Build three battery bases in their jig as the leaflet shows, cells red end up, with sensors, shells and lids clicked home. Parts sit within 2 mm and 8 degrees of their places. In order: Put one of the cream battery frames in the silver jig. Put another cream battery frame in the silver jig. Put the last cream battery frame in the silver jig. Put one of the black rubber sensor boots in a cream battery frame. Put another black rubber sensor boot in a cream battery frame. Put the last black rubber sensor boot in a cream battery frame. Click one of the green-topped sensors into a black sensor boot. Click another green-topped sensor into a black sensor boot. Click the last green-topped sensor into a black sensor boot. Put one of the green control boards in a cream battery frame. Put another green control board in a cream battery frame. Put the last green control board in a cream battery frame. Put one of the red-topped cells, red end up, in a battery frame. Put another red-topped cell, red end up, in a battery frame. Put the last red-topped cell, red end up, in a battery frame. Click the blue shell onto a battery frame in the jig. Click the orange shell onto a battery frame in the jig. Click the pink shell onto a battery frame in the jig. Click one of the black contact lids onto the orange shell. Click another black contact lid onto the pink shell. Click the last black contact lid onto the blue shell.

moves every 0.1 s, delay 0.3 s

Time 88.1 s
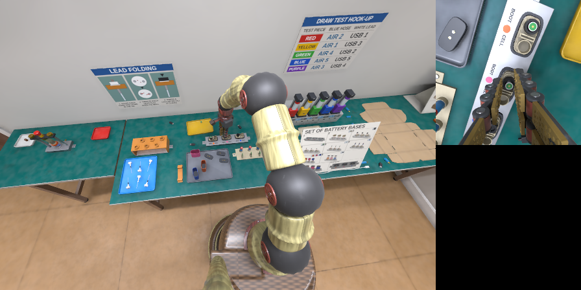C559 R510715398500600500450500586018e529571327

hold
hold
hold
R501499499
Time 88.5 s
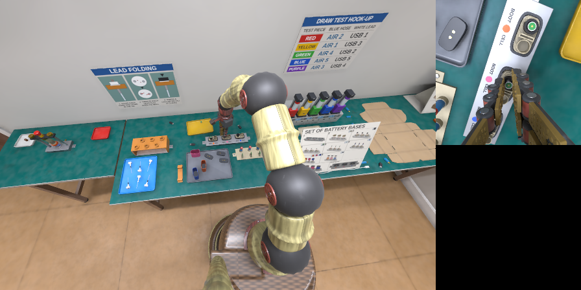C559 R510716398500600500450500586003e529571327

R501502499
R501504499
R501505499
R501503499
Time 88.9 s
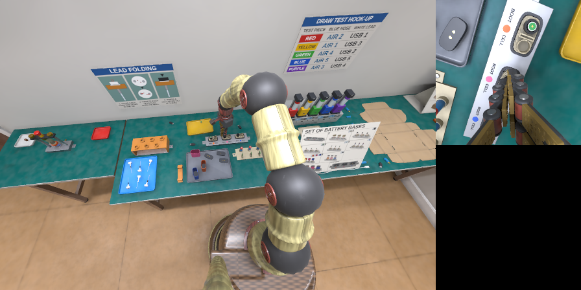C559 R510716398500600500450500586000e529571327

hold
hold
R501503498
R501505498
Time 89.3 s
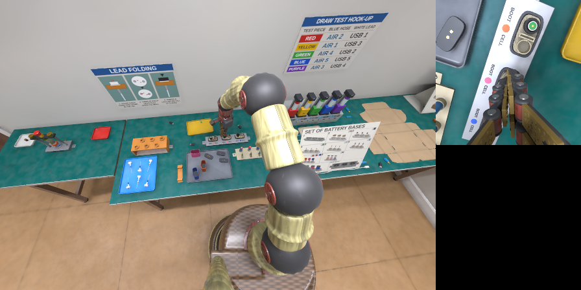C559 R510717399500600500450500586000e529572328

R501508498
R501509498
R501509498
hold
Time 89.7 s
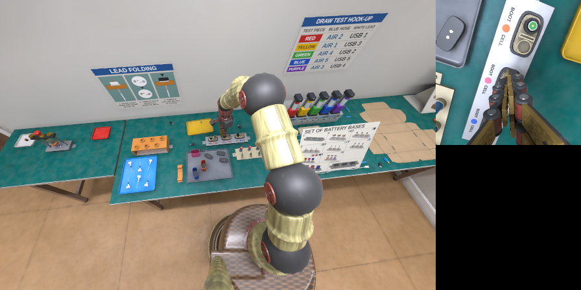C559 R510717399500600500450500586000e528572329

hold
R501497498
R499485499500498500515
R491472508500488500500
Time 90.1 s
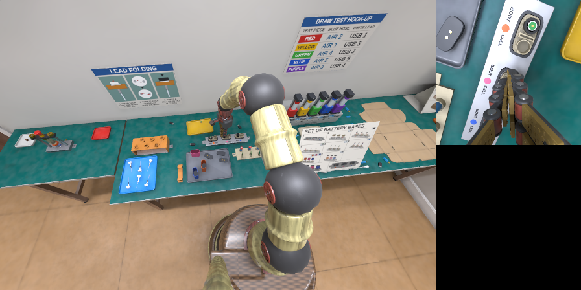C559 R510718400500600500450500586000e528573330

R480464517500476500500
R470474526500465500500
R464488532500458500500
R462498534500455500500
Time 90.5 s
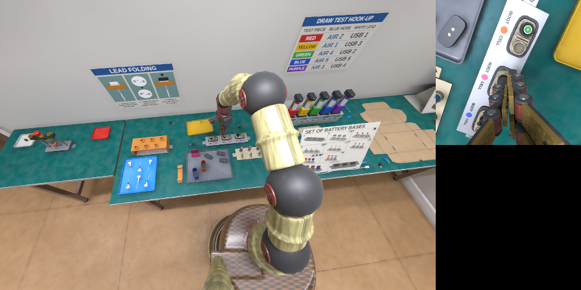C559 R506709402500600500436500577002e527569327

R463499533500454500500
R465498531500454501500
R465498531501455501500
R465502532501457501500
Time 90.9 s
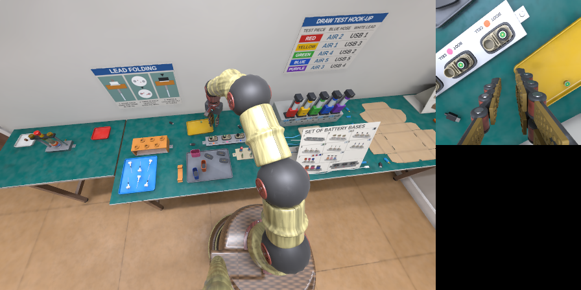C559 R491707416501600499403501526021e520579333

R466508530501460501500
R474517523501469501500
R484522514501479501500
R494521505501489501500
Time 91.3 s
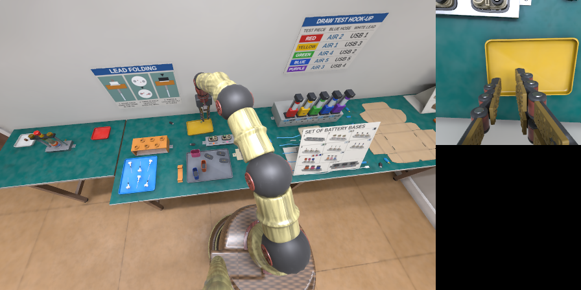C559 R476708429500600499406500465021e512594341

R499514501
R502506499502499500500
R502501498501500500500
hold
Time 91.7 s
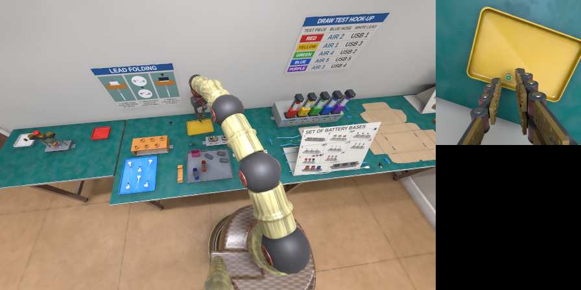C559 R471717433500600499415499447021e509604344

hold
R501502499
R500506498
R500515498
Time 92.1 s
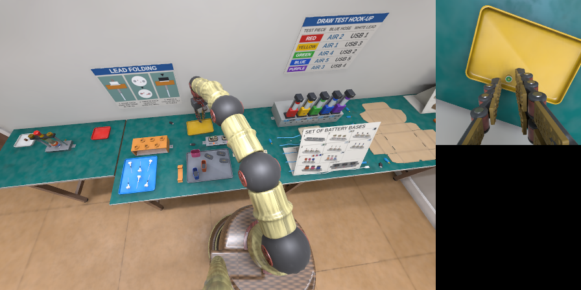C559 R471718433500600500415500447021e509604344

R500520498
R501517498
R501508498
R501500499
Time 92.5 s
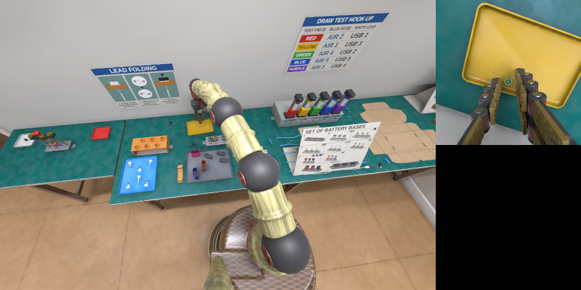C559 R471724433500600500415500447021e509608345

hold
R501498499500500500479
R501498499
hold
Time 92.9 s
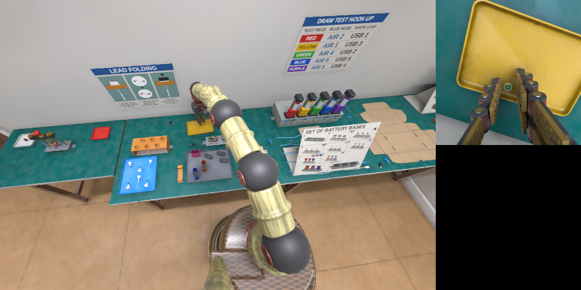C559 R471726433500600500415500447021e508610345

hold
hold
hold
hold
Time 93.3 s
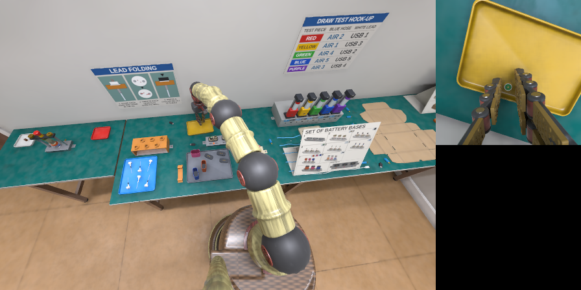C559 R471726433500600500415500447012e508610345

hold
hold
hold
hold
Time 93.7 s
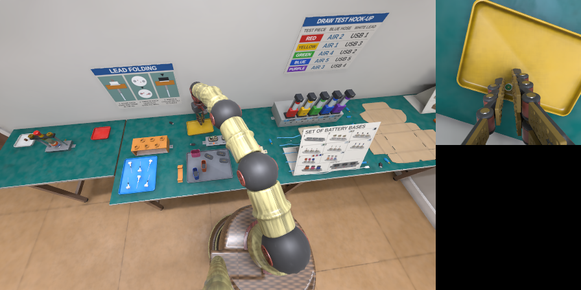C559 R471726433500600500415500447010e508610345

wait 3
R502497498
hold
hold
R501498498
hold
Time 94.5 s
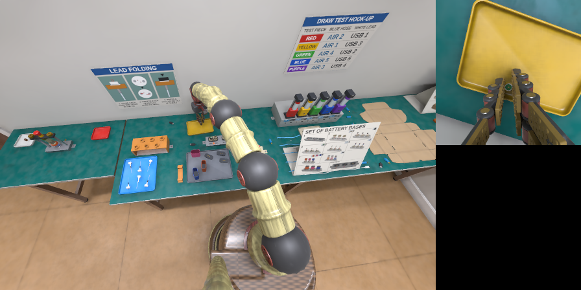C559 R471726433500600500415500447010e509610345

R501496498
R501487499
R502476498501502500500
R509462495501509500500
R519456489500518500500
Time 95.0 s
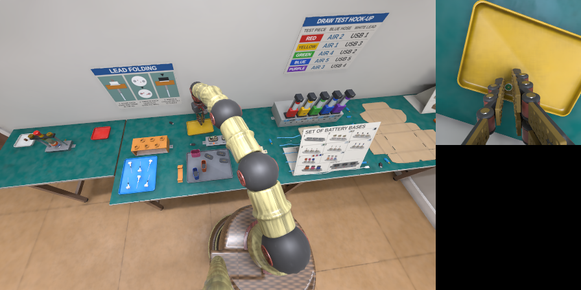C559 R471725432500600500415500447010e509609345

R534459482499528501500
R547471474499535500500
R555484471499540500500
R556492470499543500500
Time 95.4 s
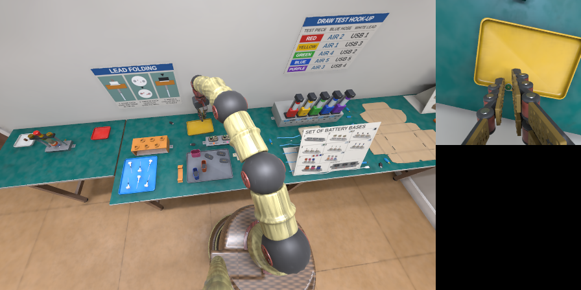C559 R478710429500600501405500468010e514592340

R555497470498544500500
R555498470499544500500
R556498471499542499500
R556498470499540499500
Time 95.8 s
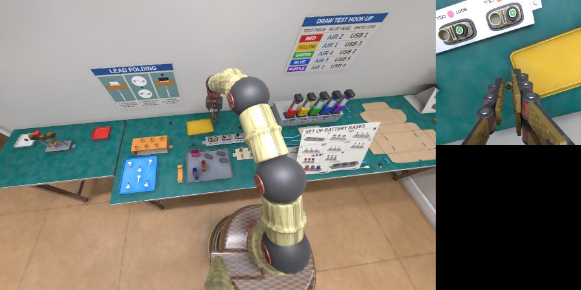C559 R500706417499600501404499527010e525577333

R552499472499534500500
R545502475499527500500
R534509482499519499500
R522516488500513499500
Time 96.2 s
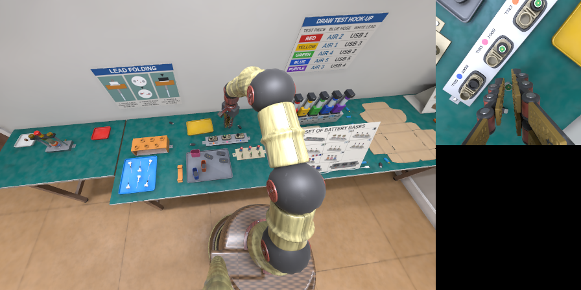C559 R522706406499600500433499574010e536568327

R511518494500507499500
R504514497
R501506499
hold
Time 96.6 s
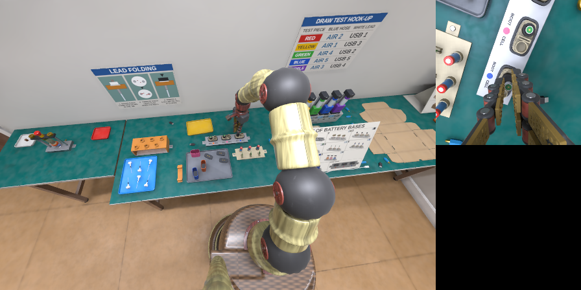C559 R531712401500600500450500586010e540568327

hold
hold
hold
hold
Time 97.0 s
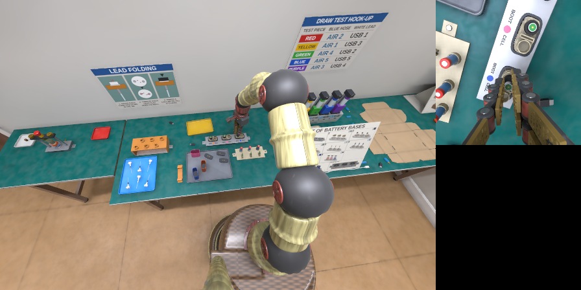C559 R532714401500600500450500586010e540569327

R501499500
hold
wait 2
R500499500
R500501501
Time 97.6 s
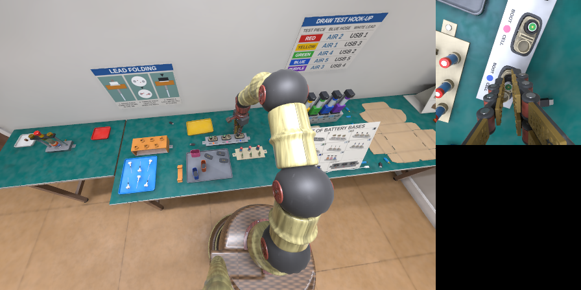C559 R532714401500600500450500586010e540569328

R500503500
R501505499
R501504499
R501503499
R501502499
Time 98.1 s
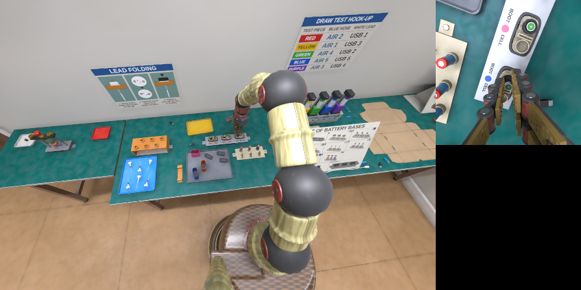C559 R532716401500600500450500586010e540571329

R501502498
hold
hold
hold
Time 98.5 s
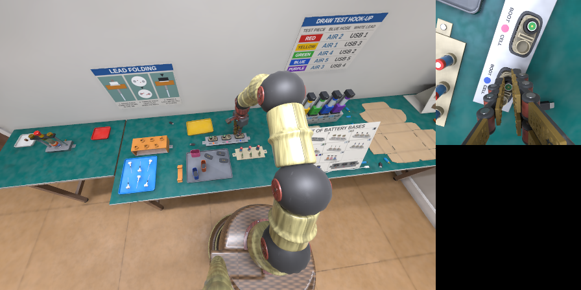C559 R532718401500600500450500586010e540572329

hold
R501498499500500500510
R501498499500500500508
hold
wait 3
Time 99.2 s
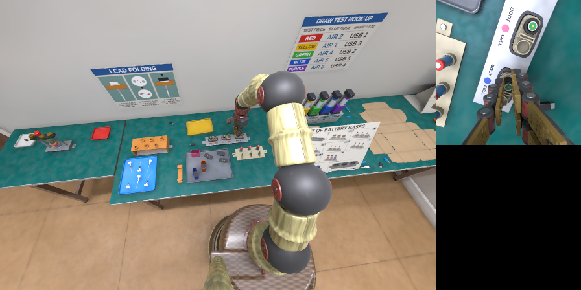C559 R532718401500600500450500586012e540572329

hold
R500495499
R500491499500500500482
R501491499
hold
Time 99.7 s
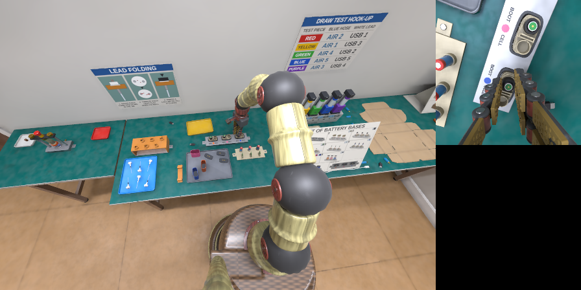C559 R532718401500600500450500586018e540571329

hold
hold
R501501499
R500504499
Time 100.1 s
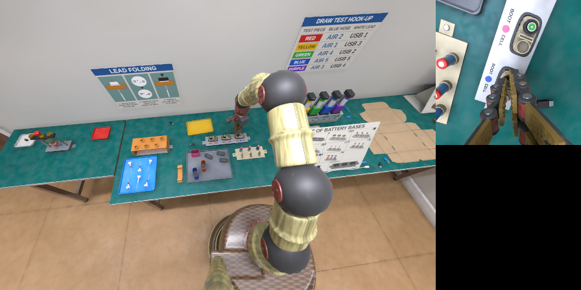C559 R532715401500600500450500586000e540570329

R501505499
R501504499
hold
R501501498
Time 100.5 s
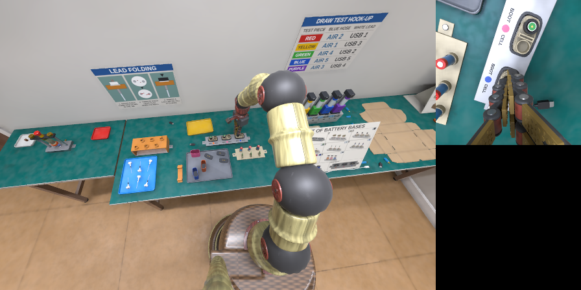C559 R531717401500600500450500586000e540572329

hold
hold
R501503499
R501505499
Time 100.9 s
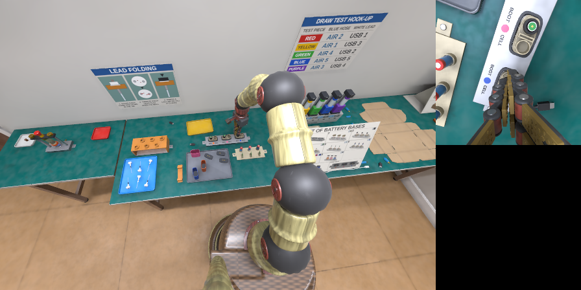C559 R532717402500600500450500586000e540572330

R501507498
R501509498
R501510498
hold
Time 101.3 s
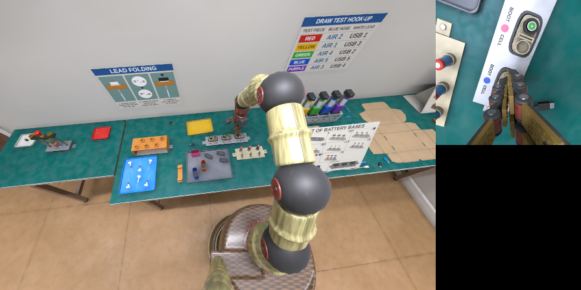C559 R531718403501600500450500586000e540572331

hold
R501498498
R501487496500498501510
R503473489500490501508
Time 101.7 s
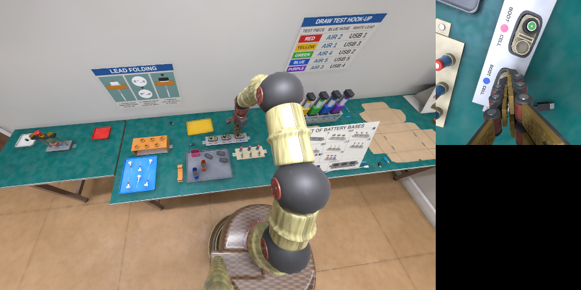C559 R531718403501600500450500586000e540573332

R505463478501479500500
R507470466501468500500
R508484459500461500500
R510495458499459500500
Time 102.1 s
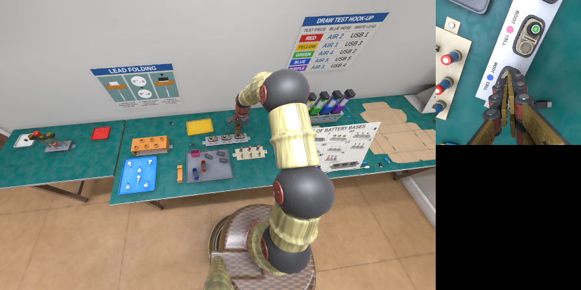C559 R532710397500600500438500578004e541565323

R510498460499458499500
R509500458499460499500
R508500458499463500500
R507504464499471500500
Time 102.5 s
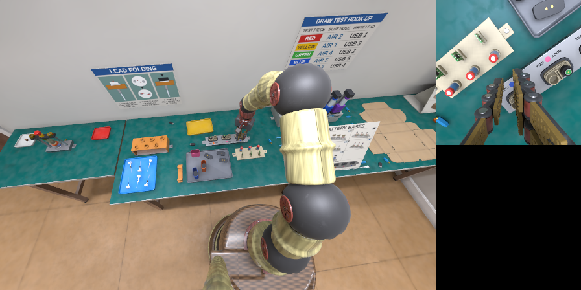C559 R536706382500600501405500533014e543557314

R506508474499480500500
R504512486499490500500
R502511496
R501507499
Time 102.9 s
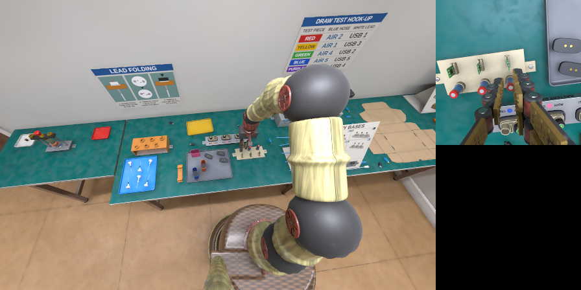C559 R538708368500600500400500490014e544553308

hold
hold
hold
hold
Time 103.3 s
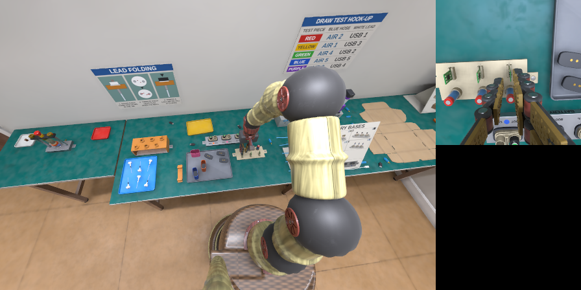C559 R539712367500600500401500488014e544555309

hold
R500501499
R499505498
R500514498
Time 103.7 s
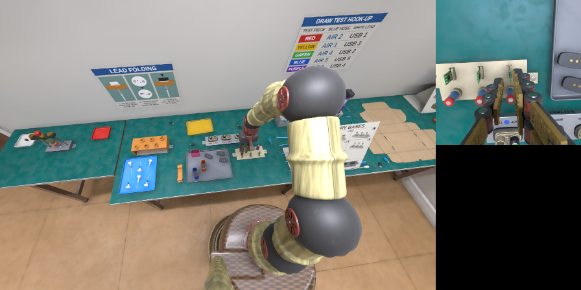C559 R539711367500600500401500488014e544555309

R501520499
R501517499
R501508500
hold
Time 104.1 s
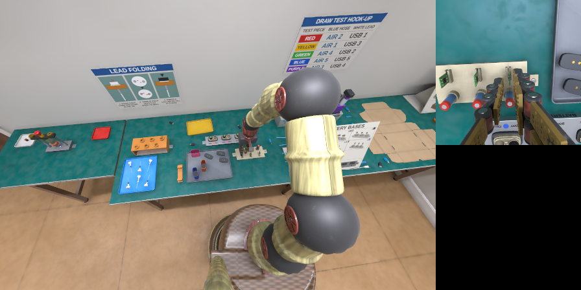C559 R538717366500600499401500488014e543558313

hold
R500498498501500500486
hold
hold
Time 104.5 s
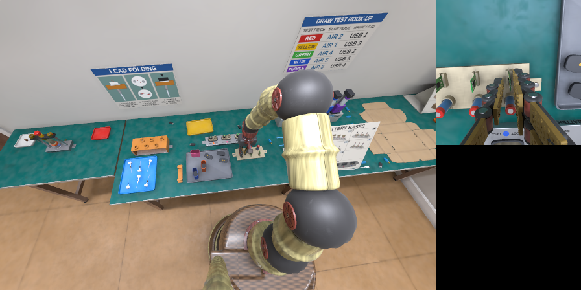C559 R538719366500600500401500488014e543560314

hold
hold
hold
hold
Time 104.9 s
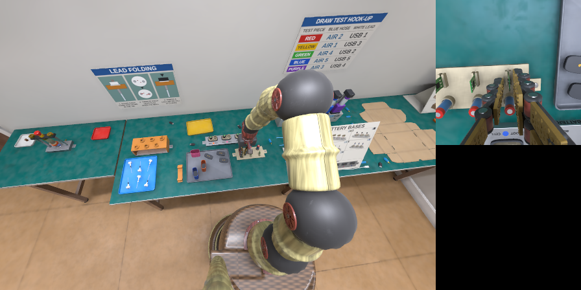C559 R538719366500600500401500488010e543560314

hold
hold
hold
hold
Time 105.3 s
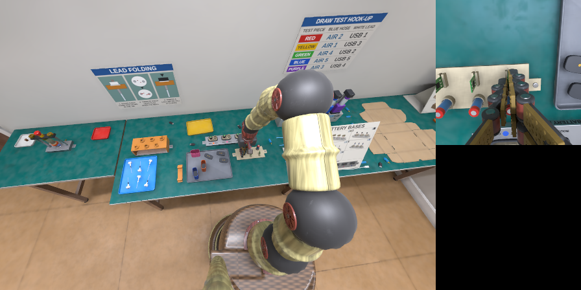C559 R538719366500600500401500488001e543559314

hold
R501487499
R500474500
R496459503
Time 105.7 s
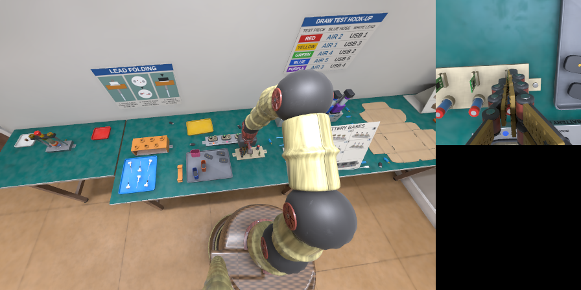C559 R538719366500600500401500488000e543559314

R488454507
R474462517
R461476527
R453490533
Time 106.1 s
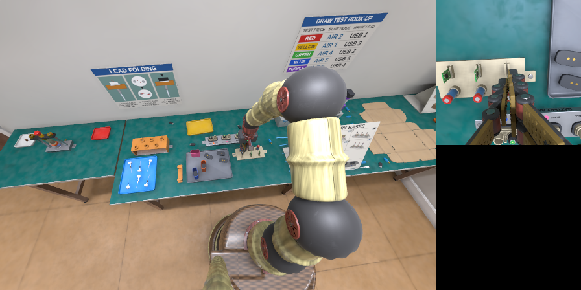C559 R536706368500600501401500488000e543552306

R450497534
R451499532
R452498530
R454498530
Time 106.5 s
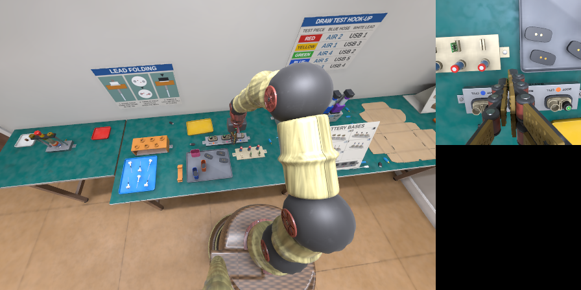C559 R518700380501600500401501488000e534554310

R457502528
R466509523
R477516515
R489518507
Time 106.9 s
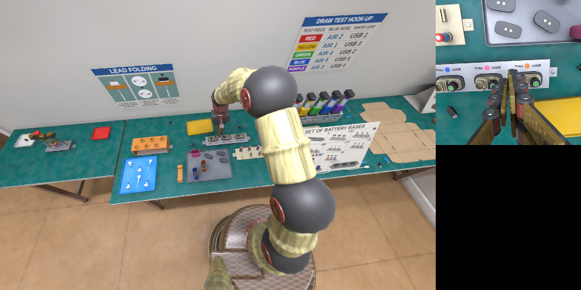C559 R499700393501600500401501488000e525561318

R498514501
R502507498
Re497503509
hold
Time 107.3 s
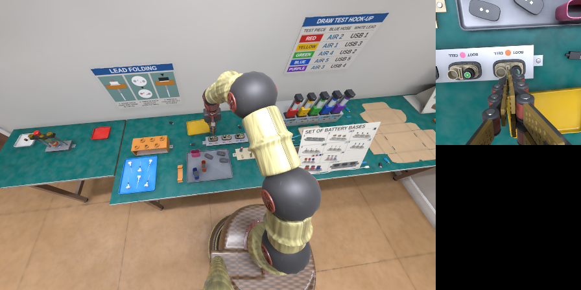C559 R493707397500600500401500488000e521568323

R501499500
hold
R501500499500499500500
R501501498
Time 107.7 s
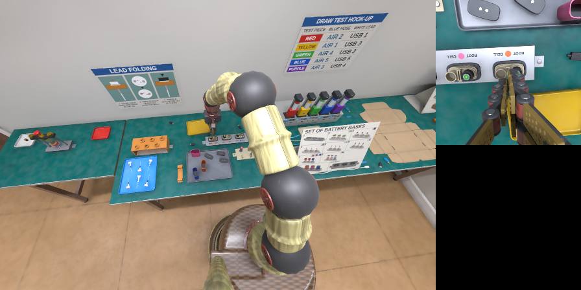C559 R493708397500600500401500488000e521568324

R501504498
R501506499
R501507499
R501505499
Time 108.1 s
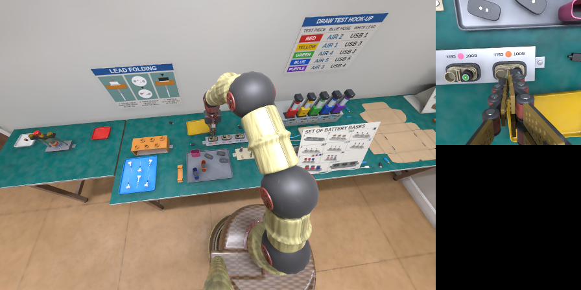C559 R493709397500600500401500487000e521568324

R501504499
R501503499
R501504499
R501503499
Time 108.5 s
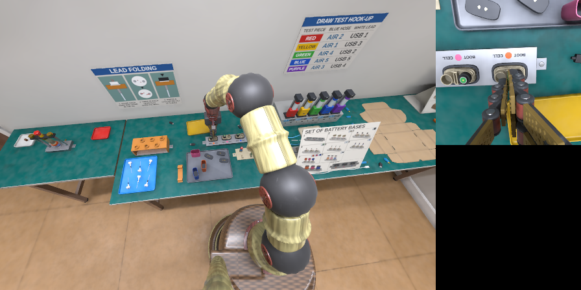C559 R493712397500600500401500487000e520570325

hold
R501500499
hold
hold
